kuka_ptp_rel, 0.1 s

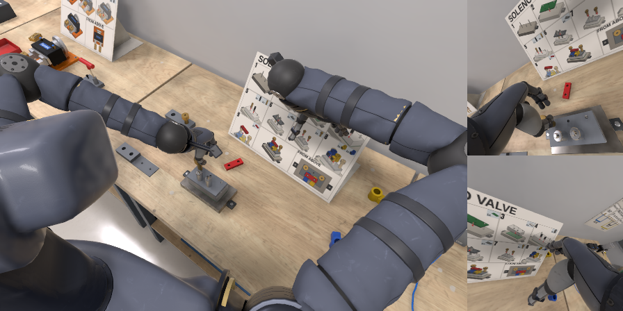R joints 113 42 -108 106 -106 103 -61, 543 -257 251, 0 0 -100, 50 -87 0, 96, tips 15 -12 123, 21 106 124, 4 106 125, -13 107 122, -28 104 102. L joints 105 22 -120 114 51 -62 99, 507 28 109, 0 1 -100, -99 16 0, 20, tips 16 -31 122, 23 -66 124, 6 -66 123, -10 -40 64, -21 -40 58. Torso joints 758. Base. Camera 22 -191 799, 59 16 -79, 23 -97 -3

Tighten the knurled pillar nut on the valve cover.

R: PTP_REL {A1 -0.08, A2 -0.07, A3 -0.03, A4 -0.21, A5 -0.04, A6 -0.09, A7 -0.12}
L: PTP_REL {A1 -0.01, A2 1.04, A3 -0.34, A4 1.15, A5 -0.55, A6 -0.55, A7 0.66}
L: GRIP(37.9)
L: SET_thumb({thumb_x -0.4, thumb_y 1.4, thumb_z 0.1})
SET_base({forward 0.1, left 0.0, turn_left -0.08})
